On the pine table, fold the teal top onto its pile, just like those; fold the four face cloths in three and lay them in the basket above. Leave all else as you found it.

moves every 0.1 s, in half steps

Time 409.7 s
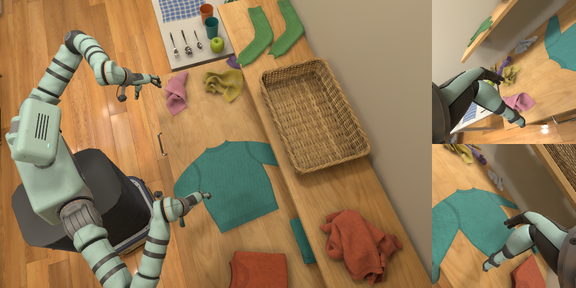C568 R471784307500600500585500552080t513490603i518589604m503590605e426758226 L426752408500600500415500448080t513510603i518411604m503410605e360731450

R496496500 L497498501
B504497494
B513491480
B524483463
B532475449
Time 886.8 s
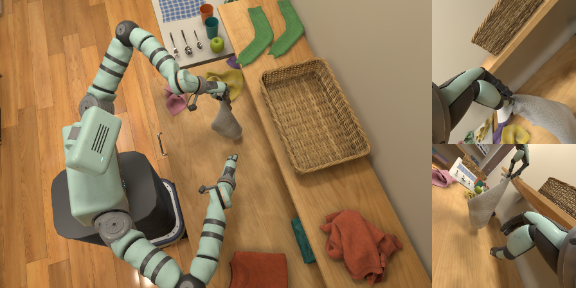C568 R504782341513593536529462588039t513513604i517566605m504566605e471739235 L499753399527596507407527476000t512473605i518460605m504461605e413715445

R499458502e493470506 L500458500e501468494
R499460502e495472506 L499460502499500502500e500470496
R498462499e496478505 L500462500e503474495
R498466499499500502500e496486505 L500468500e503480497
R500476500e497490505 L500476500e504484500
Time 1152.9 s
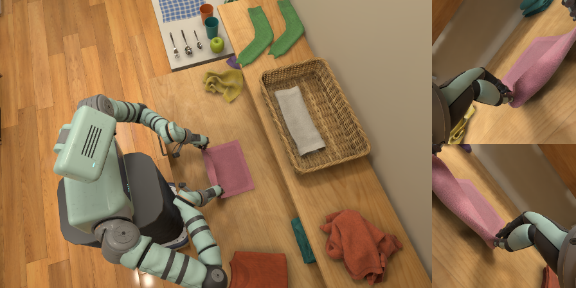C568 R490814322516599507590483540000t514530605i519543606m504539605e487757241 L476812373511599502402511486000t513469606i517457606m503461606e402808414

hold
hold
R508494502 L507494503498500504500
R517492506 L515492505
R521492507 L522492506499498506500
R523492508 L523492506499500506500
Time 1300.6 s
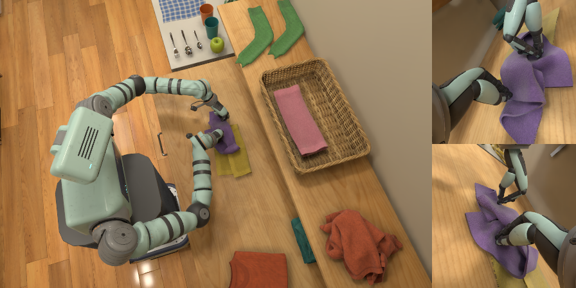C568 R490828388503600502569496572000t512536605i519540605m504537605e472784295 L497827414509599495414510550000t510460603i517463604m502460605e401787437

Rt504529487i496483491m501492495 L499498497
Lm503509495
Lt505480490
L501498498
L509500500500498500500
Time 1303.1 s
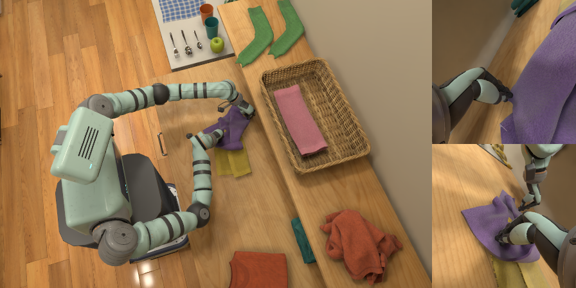C568 R490828388503600502569496572000t512541604i519538604m503537605e472784295 L528829416515599493409517539000t511459603i518464603m502462605e429783423

L524500496500498496500
L524500496498496495500
L522498495m502508496
L520498496499498497500
L516500494
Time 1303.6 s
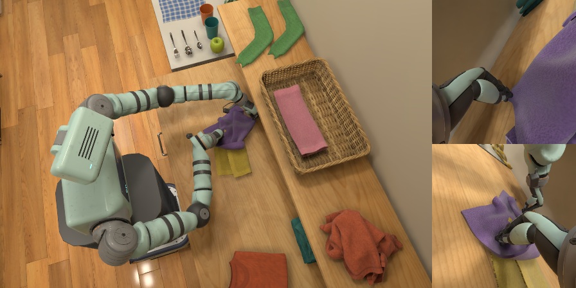C568 R490828388503600502569496572000t512541604i519538604m503537605e472784295 L535829416519598492409520537000t511459603i518463604m504462605e434781419

hold
hold
hold
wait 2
R499480497 L497480497500502500500
R498462495t503512494i498492496m500500498 L495464497500504500500
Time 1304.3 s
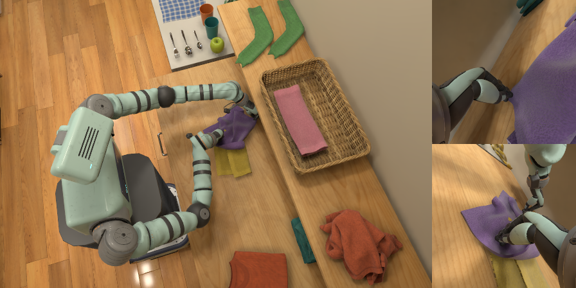C568 R490827388503600503569496572000t512542604i519538604m503537605e473783295 L535828415519598492409520537000t512458603i518463604m504462605e435780419

R499458493t502491500i500508501m500514501 L489456499501506498500
R497460488500498500500t501475501i500523502m500523501 L481458498500508500500
R497462472500494500500t501476501i499525501 L469462497499510502500
R500466458500488500500t501478501m501516500e526488459 L456466495501512503500t501505502i500496502m500497501
R504470444500482500500i498508499 L443470494504514506500
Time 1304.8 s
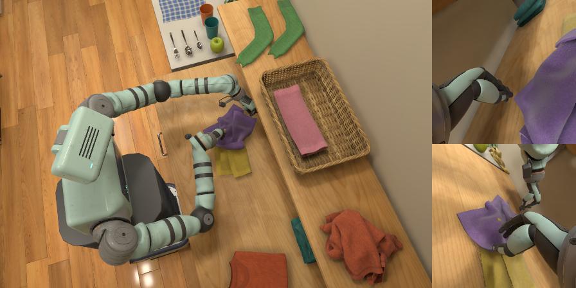C568 R490817382503600503566496575029t513519605i519562606m503560605e477781289 L529818416517598491413519545000t512459603i518462604m504461605e429780426

R503476435500480500500 L437476493505514509500m500497500
R502486437499480502500i499501500 L434486494503514508500
R503492442499480502500 L436492495501512507500t500504501i500497501
R505498447500482500500 L440494497502512505500i501497501m499498501
R505502452500482500500 L444496498502512505500t500505501
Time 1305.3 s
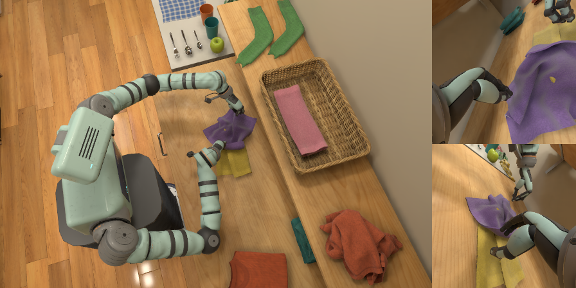C568 R491813366502600503551496586038t513514604i517565605m504565605e481780271 L512815415511599494418512555000t511459603i518459605m503459605e417781435

R503504455499484502500 L445498499504510506500t499505500
R501506459499486502500 L450498499504508506500i501498501
R503510464500486500500 L455498497502508505500t499504500
R503510469500488500500 L461498498500508504500t499502500i501499501
R502506481500492500500 L476496500
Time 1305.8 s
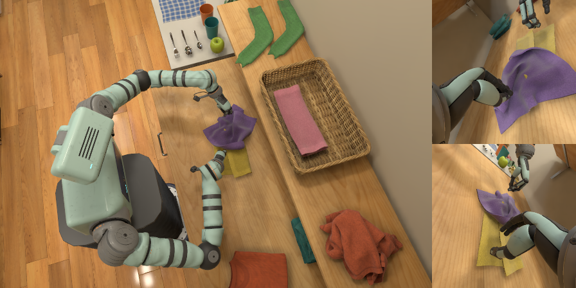C568 R492816357502600503539496592038t513514604i517565605m504565605e481779259 L500815415506600496422508562000t511460602i519460605m503460605e408781440

R499500493 L490498498i501499500
Lt498502500i501498501
hold
R498498499t500503500i500497500m500498500 Li502497501m499498501
R499506497500494500500t500507499i500496499m500499500 L499502497t498502500
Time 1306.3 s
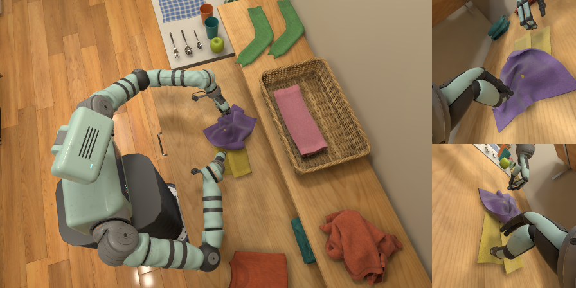C568 R493817355501600503537496593037t513514605i517564605m504564605e481779258 L498815415505600495422507563000t511460601i520460605m503460605e407781440

R502514496500488500500t500502500i500498500m500499500 L499510497
R503518495500484500500t500506499i500496500m500498500 L500518496i501497501
R503520495500484500500t500498500i500501500m500499500 L500520496
R503520495500484500500i500501500 L500520496
R500520496500486500500 L497522497
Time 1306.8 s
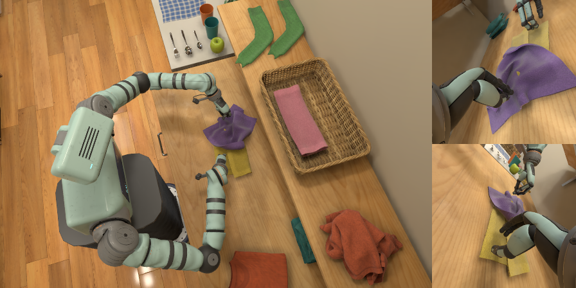C568 R494823355501600503522497597032t513517604i517562605m504562605e481779257 L498821414505600495422507563000t511460601i521458605m502459605e407783439

R500518496500488500500 L497522497m500499501
R499518497500490500500 L499522497t497502500
R499516497500492500500 L499522497t499498499i499504498m500504499
R499516497500494500500 L499520497t500489496i498510496m501507498
R499512497 L499516497t502481492i497514493m502509496
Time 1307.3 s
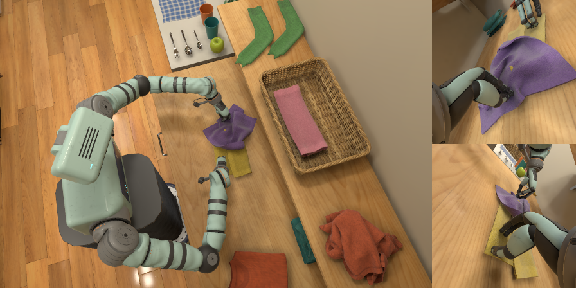C568 R494828354500600503514497599033t513516604i517562605m504562605e480780257 L498828414505600495422507563000t511459601i520463604m502461605e407786436

R499508497500498500500 L499514497i496510495
R498504499 Lt502483492i498510495m501509495
Lt503484492i500513493m500509495
hold
Rt500500501 L498504499t503484492
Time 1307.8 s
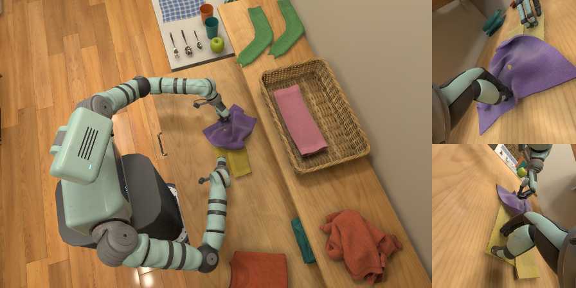C568 R494829354500600503514497599033t513517604i517562605m504562605e480781258 L498829414506600495422507563000t511456601i517462604m504461605e407787436

Ri501500500
Rt500502500i501498500m500498500 Lt504484492i499514493
Rt500505500i500496500m500496500
Ri500495500
Ri500495500m500496500
Rt500505500i500495500m500496500
Rt500505500i500495500m500496500
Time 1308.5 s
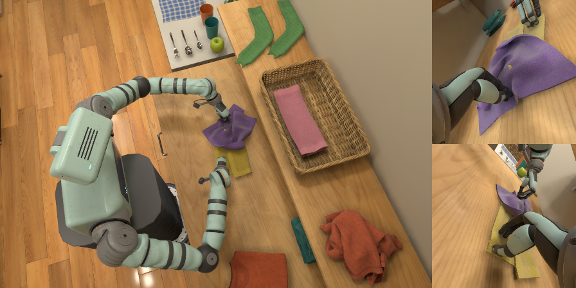C568 R494829354500600503514497599025t512520605i518557605m504558605e480781258 L498829414506600495422507563000t512456601i517461604m504461605e407787436

Rt500505500i500495500m500496500
Rt501505500i500495500m500496500
Rt501505500i500494500m500496501
Rt501506500i500494500m500496501
Rt500506500i500494500m500495500
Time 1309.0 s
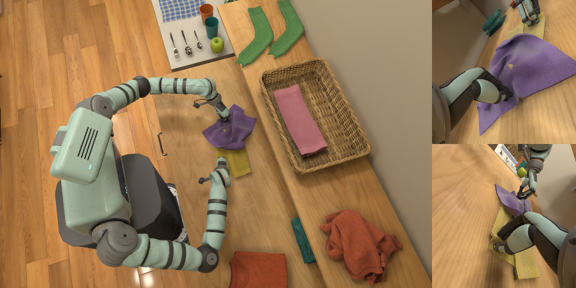C568 R494829354500600503514497599012t512526605i518550606m504551606e480781258 L498829414506600495422507563000t512456601i517461604m504461605e407787436

Rt500506500i500493500m500494500
Rt500506499i500493499m500494499
R499504497t500507500i500492498m500494500
Rt500507500i500493498m500494500
Rt500502499i499497499m500494499
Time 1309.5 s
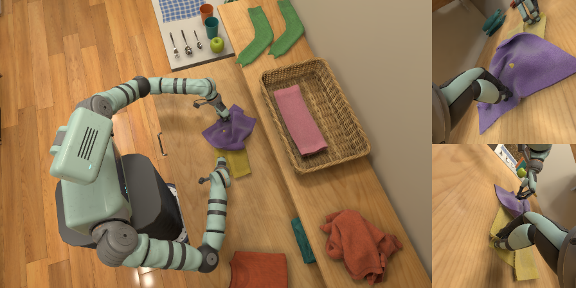C568 R494829354500600503514497599002t512530606i519545606m504545606e480781258 L498829414506600495422507563000t512456601i517461604m504461605e407787436

R501506498500500500500t501511497i498493498m500496498
Rt503525490i497484493m500491495
Rt505536482i497477488m500488493
Rt505539479i496475486m501487492
hold
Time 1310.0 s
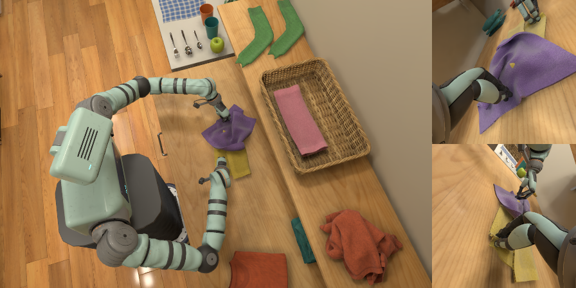C568 R494829354501600503514497599000t513531606i519543606m506544606e480781258 L498829414506600495422507563000t512456601i517462604m504461605e407787436

R498504499m499487493
hold
hold
hold
hold
hold
R501506498
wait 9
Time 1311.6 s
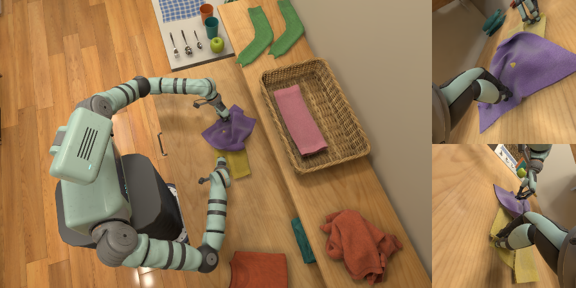C568 R494829354501600503513497599000t511531606i518543606m502543606e480781258 L498829414506600495422507563000t512456601i517462604m504461605e407787436

R501502494507500499500
R499498488512500499500
R498496486516500499500
R498494486519500498500
R498492486521500497500
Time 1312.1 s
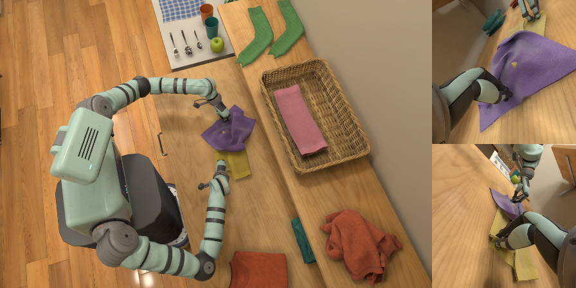C568 R493828352502599517513483598000t511531606i518543606m501543606e477783251 L498829414506600495422507563000t512456601i517462604m504461605e407787436

R496494485521500497500
R496496485523500497500
R497498483523500497500
R498498486523500497500
R498498486523500497500
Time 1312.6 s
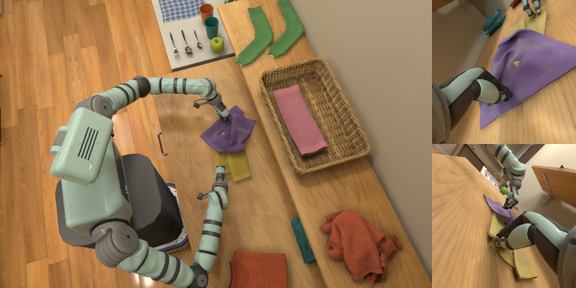C568 R493827349505593538512462592000t511532605i518544606m501543606e471787242 L498829414506600495422507563000t512456601i517462604m504461605e407787436

R496498485523500497500
R494500484523500497500
R493500486521500498500
R496500485517500497500e515468481
R500500487514502498500e538444489
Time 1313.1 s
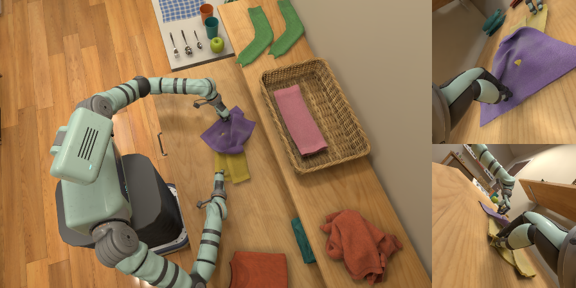C568 R492827345507584553511446584000t511532605i518544606m501543606e469785235 L498829414506600495422507563000t512456601i517462604m504461605e407787436

R499500484512502499500e546434497
R496498489507498499500e530454501
R497496497e514480504
hold
hold
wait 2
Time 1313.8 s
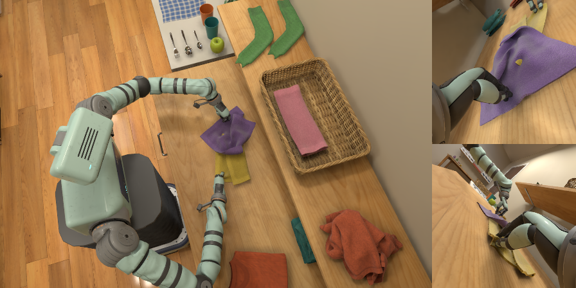C568 R492827343508581558511442580000t511532605i518544606m501543606e475775234 L498829414506600495422507563000t512456601i517462604m504461605e407787436

R497498501
hold
R497498501
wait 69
L497506501
L497508501
L497510501
L497512501
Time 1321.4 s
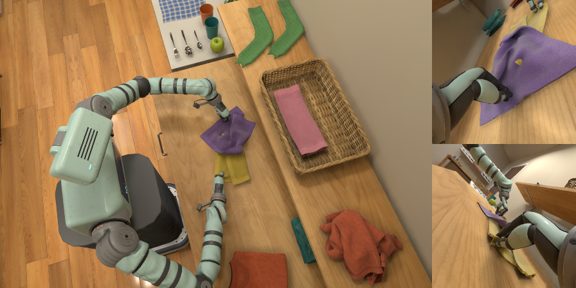C568 R492827343508581558511442580000t511532605i518544606m501543606e475776234 L498829414506600495422507563000t512456601i517462604m504461605e407787436

R498498499 L497514501
R499498497 L497516501
R500498496
R500498496
R500498496
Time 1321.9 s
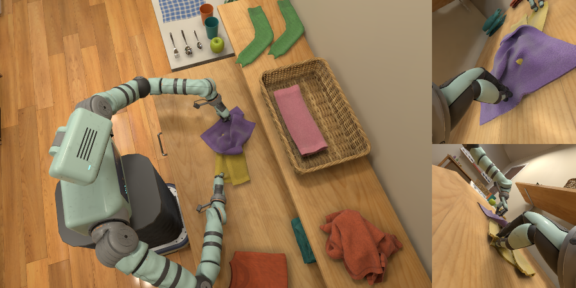C568 R492827342508581558511442580000t511532605i518544606m501543606e475775234 L498829413506600496422508563000t512456601i517462604m504462604e407787435

R498498495
R499498493
hold
R499498497
hold
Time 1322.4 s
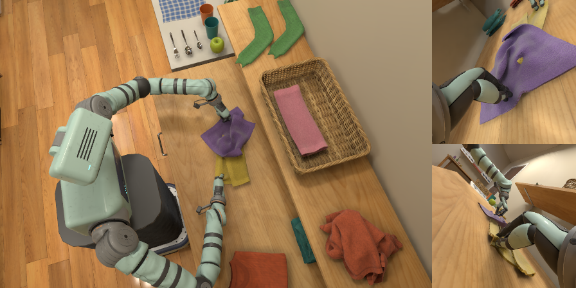C568 R492827341508581558511442580000t511532605i519544606m501543606e476774233 L498829413506600495422508563000t512456601i517462604m504462604e407787435

hold
hold
hold
hold
R499498497
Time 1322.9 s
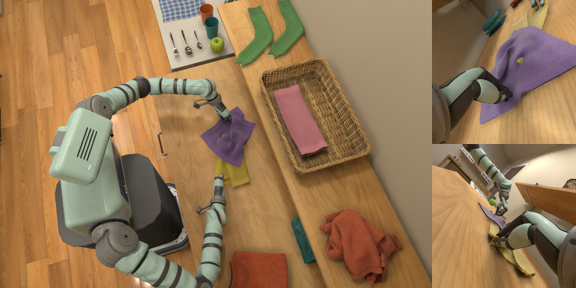C568 R492827341508581558511442580000t511532605i519544606m501544606e476774233 L498829413506600495422508563000t512456601i517462604m504462604e407787435

R500498496
R500496496
R499496493
R499498493
R499498493
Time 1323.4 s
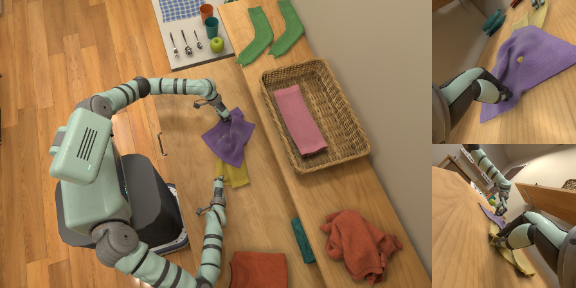C568 R492827339508581558510441580000t511532605i519544606m501544606e476773232 L498829413506600495422508563000t512456601i517462604m504462604e407787435

R499498493
R499498493
hold
hold
hold
R498498495t507540475i496471483m503486491 L497516503t505475484i497520488m501511494
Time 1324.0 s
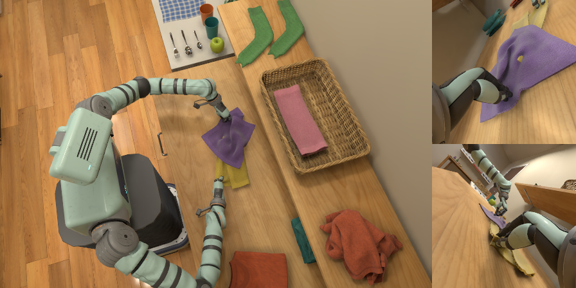C568 R491827338508581558510441580000t511533605i519544606m501544606e476772231 L498829413506600495422508562000t512456601i518462604m504462604e407787435

R497498492t507541475m503485491 L497518503t506472481i497523486m501513493
R496498489
R496500489t507541474 L496520505
R495498491m501484490 L495520506m501508495
R493498490i496470482
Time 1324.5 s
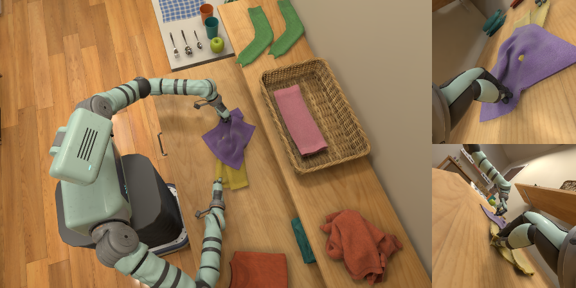C568 R491827337508581558511441580000t512533605i518545606m503544607e475771229 L499830413506600495422508562000t511452600i518464603m504468601e407787435

R494498489 Lm501506496
R497498488
R495498487
R495498487
R495498487
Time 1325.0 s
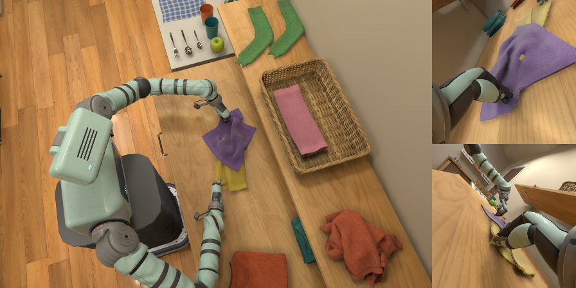C568 R489827335508581559510441580000t512534605i518546606m503545607e474771228 L499830413506600494422508562000t511452600i518464603m504468601e407787435

R496498485 L494520508
R496498485
R496498485
hold
hold
R499498488
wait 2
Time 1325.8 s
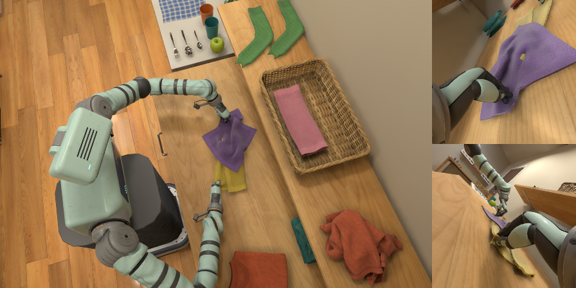C568 R489827334508580559510441580000t512534605i518546607m503545607e474770227 L499830413506600494422508562000t511451600i518463604m504468601e407787435

R502500496493502501500t506538476i496470483m502484490 Lt507478485i497520487m501506497
R503498503490504502500t506535479i496472485m502485491 Lt506481488i497518489m501505498
R501496507488502501500t505533482i496474487m502486492 Lt505483489i497516490m500504498
R503496508488502501500t505532484m502487493e458558496 Lt505484491i497515491
R505496509488502503500t505531484i496476488 Lt505485491m500503498
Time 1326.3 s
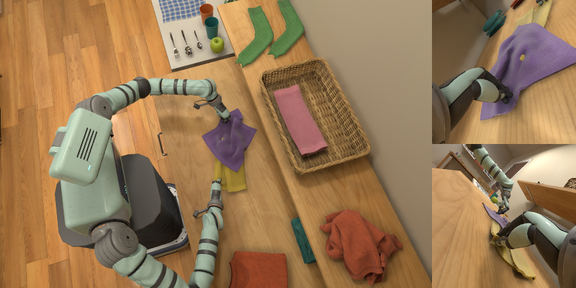C568 R489827336508584553513446583000t512534605i519546607m503545607e467780227 L499830413506600494422508562000t511452600i518463603m504468602e407787435

R505496509488504503500t504530485 Lt504486492i497514493
R506496511487504500500i496477489 L494518508
R505498513487504500500t503529486m497488494 L494516508t504486492i497513493m500502499
R504498515488502501500 L497512507t504487493
R506496516490502502500 L495510506
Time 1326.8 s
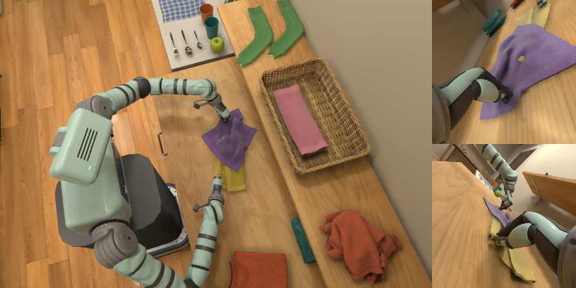C568 R491827339508590543516456588000t513533605i519545607m508545606e464788231 L498829413506600495422508562000t512452600i518463604m504468602e407787435

R506496516488504501500t503529486i496478490m496489494e499516522 L496508505
R504496515488504501500 L496504505i497513493
R502496514490502502500 L496502505
R502496514490502502500 L496500505
R502496510 L497498503
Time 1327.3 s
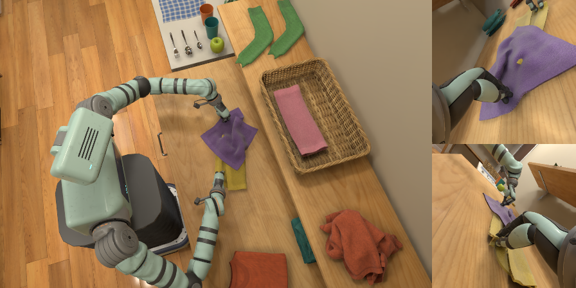C568 R492827343507594534519465592000t511532606i519544606m501544606e466790236 L498829414505600495422507563000t512453601i518463604m504468602e407787436

hold
hold
hold
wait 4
R499498497 L500500500
R502498496 L503500499 B499501500
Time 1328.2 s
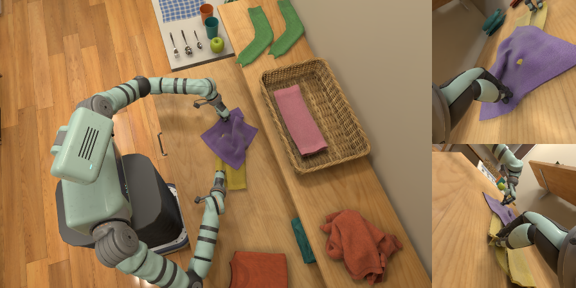C568 R492827343507594534519466592000t511532606i519544606m501544606e466790237 L498829414505600495422507563000t511453601i518463604m504468602e407787436

R505498498 L505500498 B497502500
R508498497 L508500497 B495503500
R511498496 L511498496 B494503500
R513496495 L513500495 B493504500
R516496494 L516500494 B492505500
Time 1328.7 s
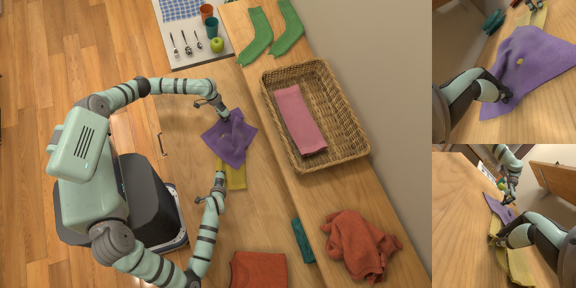C568 R493827343507594534519465592000t511532606i519544606m501544606e464788237 L498829414505600495422507562000t511453601i518463604m504468602e407787435

R519498493 L519498493 B491506500
R520498494 L521500492 B490506500
R523498493 L523500493 B489507500
R526498492 L526498492 B488507500
R528496493 L528500491 B487508500
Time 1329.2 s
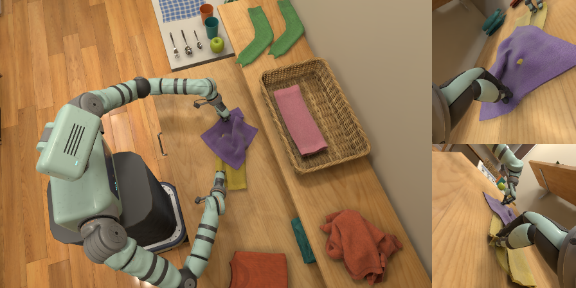C568 R493827343507594534519465592000t511532606i519544606m501544606e461784239 L498829414505600495422507563000t511453601i518463603m504468602e407786434

R528496491 L528500491 B486508500
R528498491 L528498491 B486508500
R528498491 L528500491 B486508500
R528498491 L530500492 B486509500
R528496491 L529498489 B487509500
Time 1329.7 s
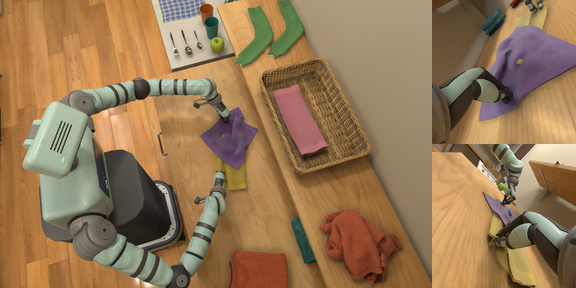C568 R492827343507594534519465592000t511532606i519544606m501544606e456780242 L498829414505600495422507563000t511453601i518463603m504468602e407784431

R528496493 L528498491 B487508500
R528498493 L528500493 B487508500
R526496492 L526498492 B487508500
R523496493 L523498493 B488507500
R523498493 L521500492 B489506500
